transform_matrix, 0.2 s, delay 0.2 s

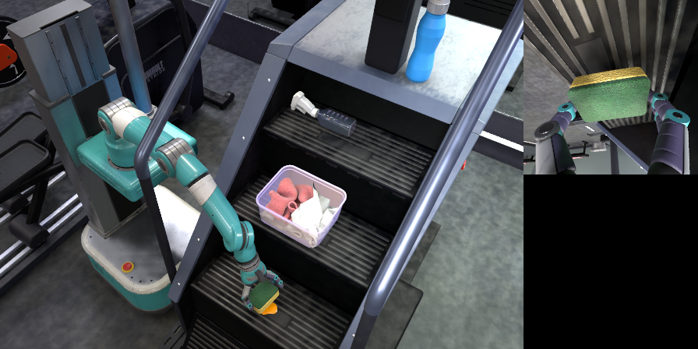R 676 -58 48, 38 -2 -92, 14 99 4, 85, tips 0 -46 122, 10 46 123, -10 59 123. Camera 1078 -529 1252, -43 51 -74, 76 65 0
matrix: -0.914 0.142 0.380 0.676 0.147 0.989 -0.018 -0.058 -0.379 0.039 -0.925 0.048; gripper: 0.085; thumb: 0.000 -0.046 0.122; index: 0.010 0.046 0.123; middle: -0.010 0.059 0.123

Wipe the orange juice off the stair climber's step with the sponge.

matrix: -0.900 0.167 0.402 0.697 0.169 0.985 -0.031 -0.060 -0.401 0.041 -0.915 0.026; gripper: 0.082; thumb: 0.000 -0.045 0.122; index: 0.010 0.044 0.123
